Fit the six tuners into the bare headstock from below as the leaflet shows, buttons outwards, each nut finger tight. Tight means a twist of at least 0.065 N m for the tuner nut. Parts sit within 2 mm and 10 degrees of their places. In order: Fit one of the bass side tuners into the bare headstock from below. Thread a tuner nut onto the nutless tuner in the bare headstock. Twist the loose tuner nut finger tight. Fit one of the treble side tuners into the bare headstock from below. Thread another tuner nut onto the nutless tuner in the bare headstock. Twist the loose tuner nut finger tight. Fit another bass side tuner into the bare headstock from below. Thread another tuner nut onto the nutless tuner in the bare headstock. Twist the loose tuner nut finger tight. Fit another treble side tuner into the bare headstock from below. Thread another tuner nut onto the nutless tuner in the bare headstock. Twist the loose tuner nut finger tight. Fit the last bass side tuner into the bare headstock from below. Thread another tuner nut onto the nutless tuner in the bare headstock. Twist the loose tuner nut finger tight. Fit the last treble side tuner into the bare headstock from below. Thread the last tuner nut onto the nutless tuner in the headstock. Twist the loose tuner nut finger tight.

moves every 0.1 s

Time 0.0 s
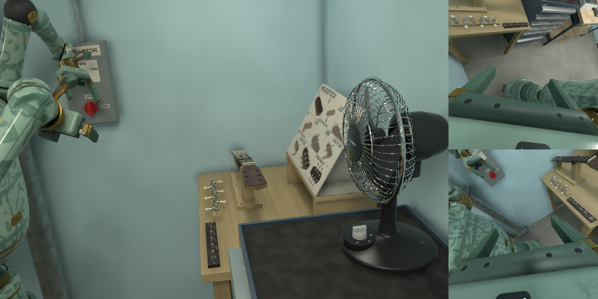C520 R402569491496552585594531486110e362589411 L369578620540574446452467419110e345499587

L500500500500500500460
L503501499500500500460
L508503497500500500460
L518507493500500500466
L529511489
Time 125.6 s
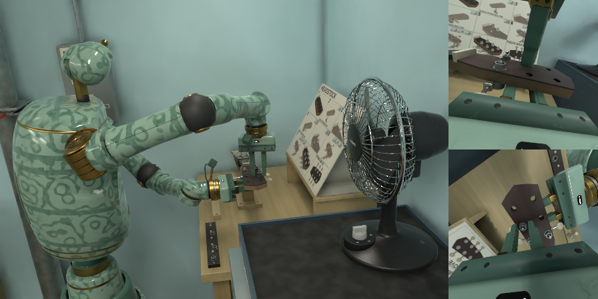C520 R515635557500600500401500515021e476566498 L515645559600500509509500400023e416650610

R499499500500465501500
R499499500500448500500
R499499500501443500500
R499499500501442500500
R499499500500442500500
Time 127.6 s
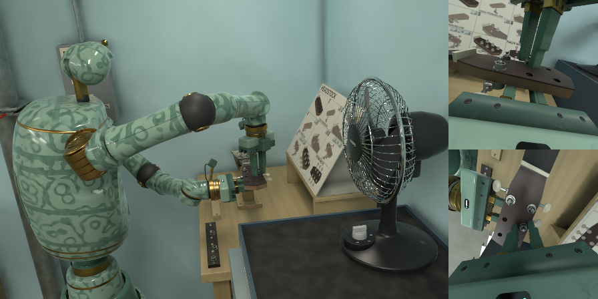C520 R515635558500600500572500570021e476566498 L515645559600500509509500400023e416650610

R499499499500477500500
R499499500500494500479
hold
hold
hold
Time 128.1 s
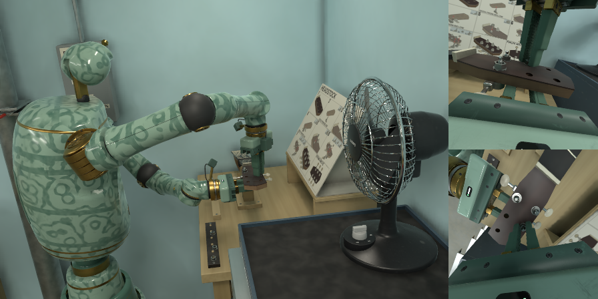C520 R515635557500600500563500577012e476566498 L515645559600500509509500400023e416650610

R499500500500513500500
R499500500500536500500e499497502
R499500500500554500500
R499500500500560500500
R499500499500561499500
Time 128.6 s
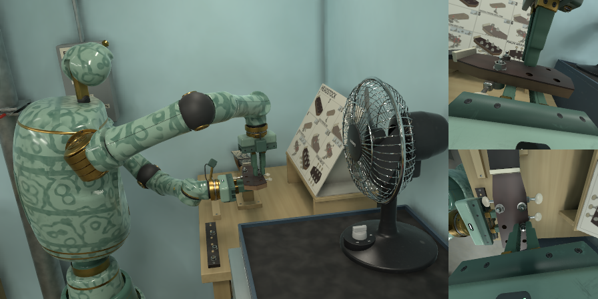C520 R515635558500600500599500512012e475565499 L515645559600500509509500400023e416651610

R499500499499561499500
R499500499499561500500
R498500500499561500500
R498500500500561500500
R498500500499561500500
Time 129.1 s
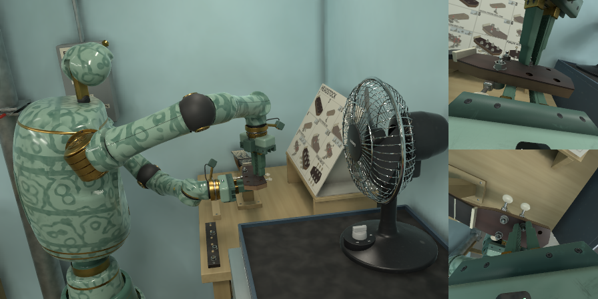C520 R515635557500600500556500417012e476566498 L515645559600500509509500400023e416651610

R498500500499561500500
R498500500499561500500
R498500500500561499500
R498500500500561500500e499497501
R498500501499561500500
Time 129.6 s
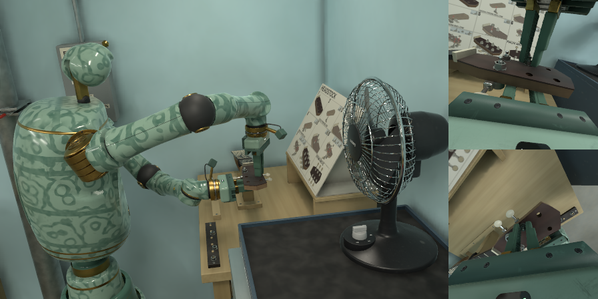C520 R515635557500600501451500413012e476566498 L515645559600500509509500400023e416651610

R498500501499561500500
R498500501500560500500
R498500501500561500500
R498500501500556500500
R498500501500545500500
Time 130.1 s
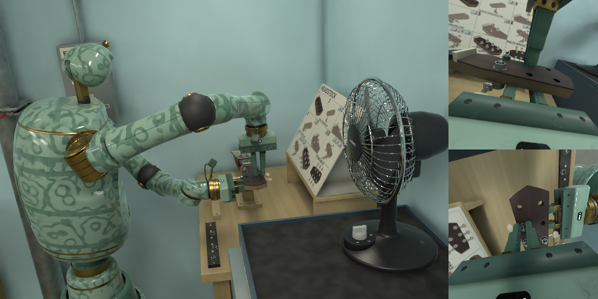C520 R515635557500600500401500489012e476566498 L515645559600500509509500400023e416652610

R498500501500530500500
R499500501500514500500
hold
hold
L499499500500500500500
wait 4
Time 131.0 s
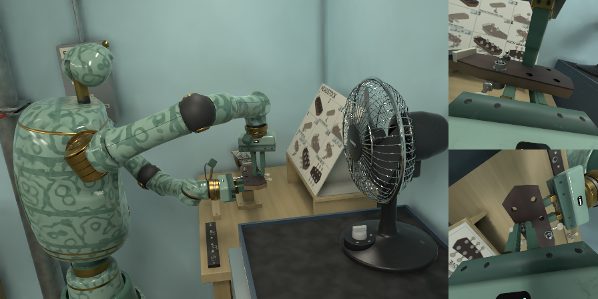C520 R515635557500600500401500516012e476566498 L515645559600501509509500400023e416652610

hold
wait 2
R499500501500500500510 L499499500500500500510
L499499500500500500504
hold
R499493500 L500504502
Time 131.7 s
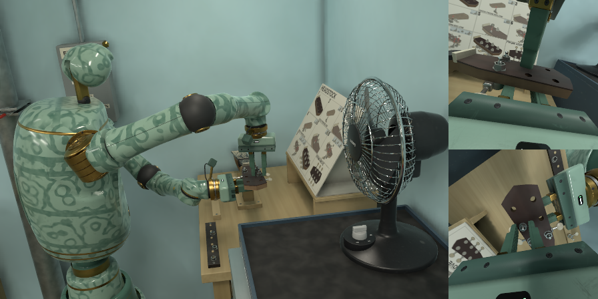C520 R515635557500600500401500516022e476566498 L515645559600501509509500400027e416652610

R499485500500499500504 L500512501501500499509
R496481503501492499500 L494518501
R490484508502481498500 L484524505500500500500
R481489516502467497500 L469521506
R474495520503454495500 L456513505500501500500
